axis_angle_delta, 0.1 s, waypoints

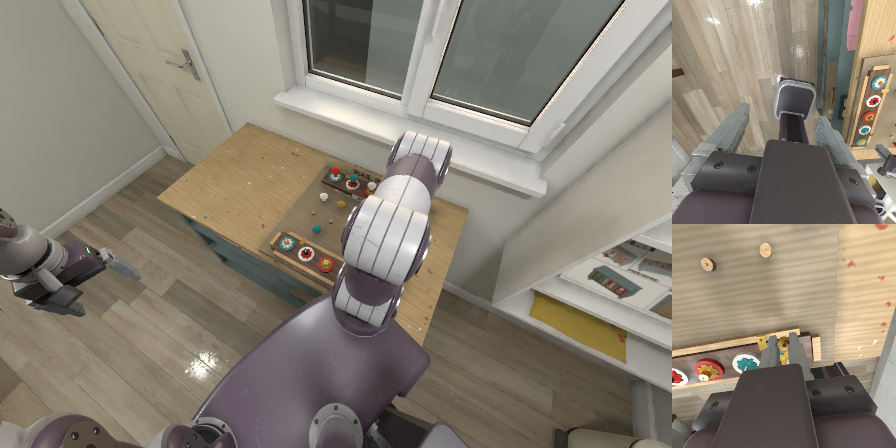R 138 -384 96, 0 -1 -100, -95 -30 0, 16. L 414 178 395, 0 0 -100, 0 -100 0, 94. Base. Head -43 57. Camera -8 -46 883, 40 -37 -84, -68 -73 0

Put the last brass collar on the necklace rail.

right position: -0.1 1.0 0.1; rotation: 0.85 -0.03 0.53 0.6; gripper: 1.1
left position: 0.0 -0.1 0.0
base: 0.0 0.0 0.0
head: 0.4 -0.1
